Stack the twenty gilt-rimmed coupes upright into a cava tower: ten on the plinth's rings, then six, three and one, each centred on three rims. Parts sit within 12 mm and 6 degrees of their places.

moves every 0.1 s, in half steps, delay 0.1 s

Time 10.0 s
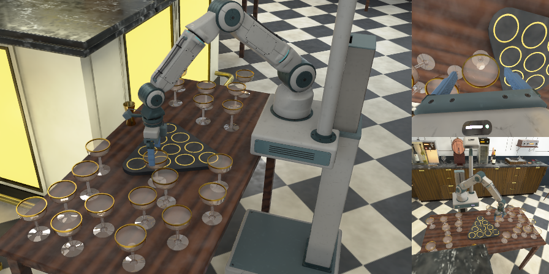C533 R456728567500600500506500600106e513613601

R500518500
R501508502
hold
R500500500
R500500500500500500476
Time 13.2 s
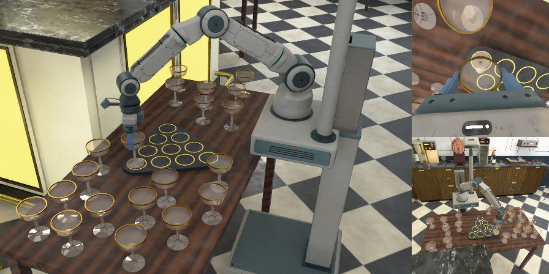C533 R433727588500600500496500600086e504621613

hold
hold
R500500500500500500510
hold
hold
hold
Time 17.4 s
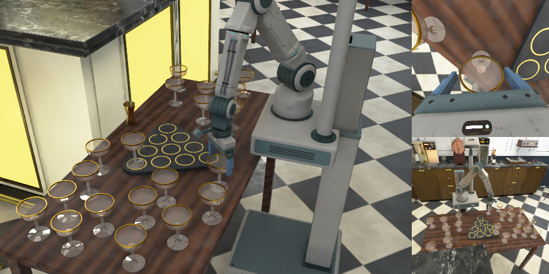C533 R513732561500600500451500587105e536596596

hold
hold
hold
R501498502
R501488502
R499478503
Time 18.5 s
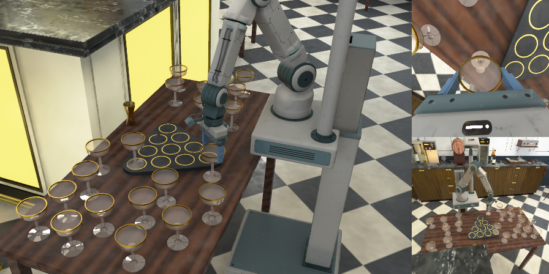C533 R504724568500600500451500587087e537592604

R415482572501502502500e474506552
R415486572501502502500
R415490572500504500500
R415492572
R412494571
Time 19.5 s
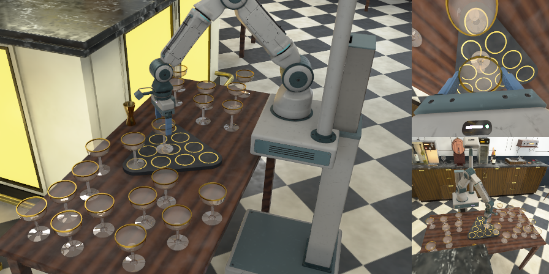C533 R458721605500600500455500589087e520601627

R422510538
R445510525
R467506514
R487500505
hold
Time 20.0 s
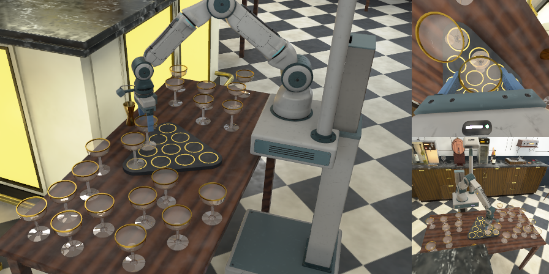C533 R443723612500600500455500590087e510611631

R499498498
hold
R500500500
R501508496
R499516492
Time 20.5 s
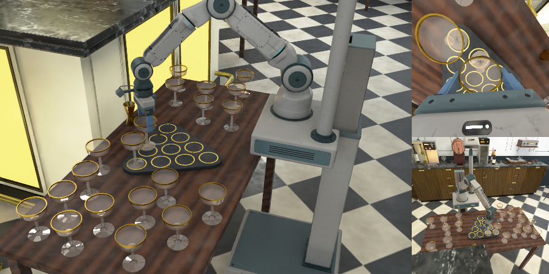C533 R442723612500600500455500589087e510611631

R499520490
R498516494
R501512497
R500508500
R500504500
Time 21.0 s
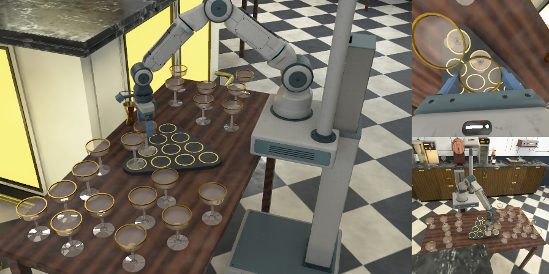C533 R442728610500600500455500589087e508614630

hold
hold
R500502500500500500510
hold
hold
hold
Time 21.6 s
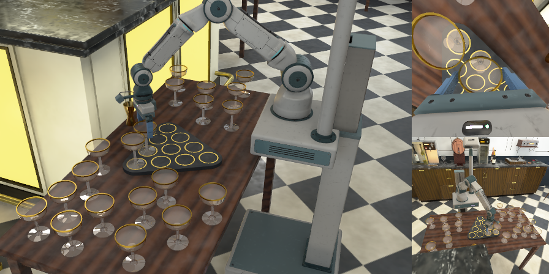C533 R442728610500600500455500589097e508614630

R502494499
R502484499
R500468500
R501452502
R508450512500502500509
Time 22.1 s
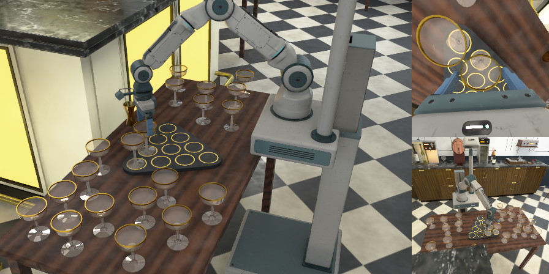C533 R442724610500600500455500589097e509612630

R522462526
R539478546500506500500
R555488566500516500500
R563494578500524500500
R569496582500526500500
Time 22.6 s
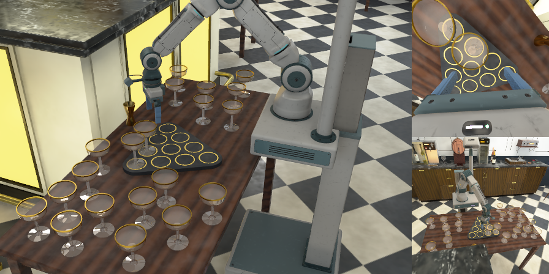C533 R453716624500600500465500594106e520601636

R570500584500528500500
R570502584500528500500
R570504584501528497500
R569506582501528497500
R567508583500528500500
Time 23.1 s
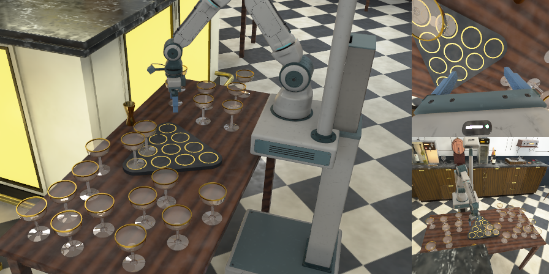C533 R470716644500600500488500599106e530595642

R568508584500528500500
R570510584500528500500
R569512582500526500500
R565514577499524498500
R558516569499516498500
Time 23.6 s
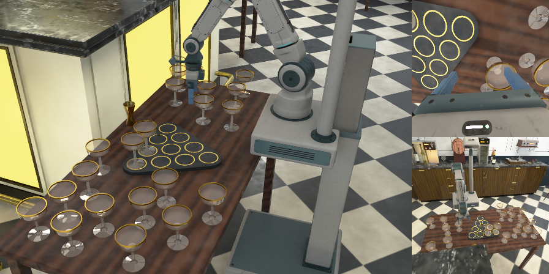C533 R488719665499600500513500599106e539591649

R544514554502508499500
R529512534502504499500
R515506518
hold
hold
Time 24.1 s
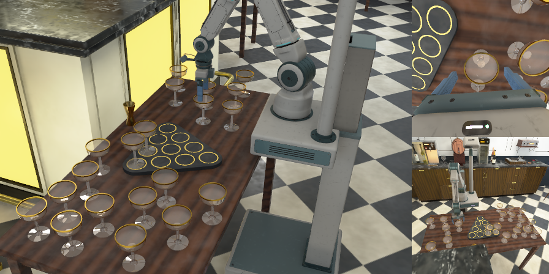C533 R497722676500600500519500598106e542591654

R500500500
hold
R501506502
R501516502
R499528503
R498538501
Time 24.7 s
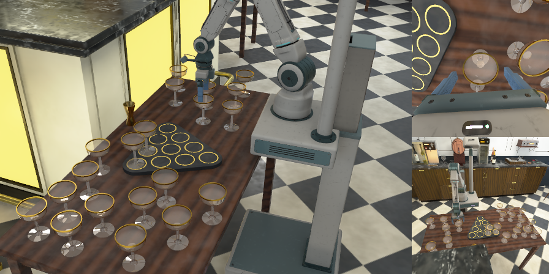C533 R497724676500600500519500598106e541592655

R498538501
R500528500
R500516500
hold
hold
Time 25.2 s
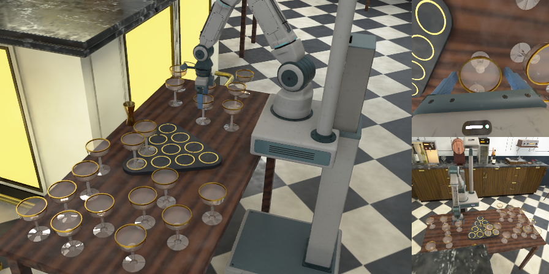C533 R497732676500600500519500598106e536596658

R500500500500500500476
hold
hold
hold
R500498500
R500490500
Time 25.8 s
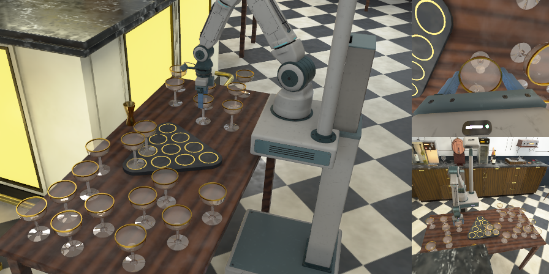C533 R497732676500600500519500598087e536596658

R499478496
R496470482
R489466463
R480468437
R473474416500498500500
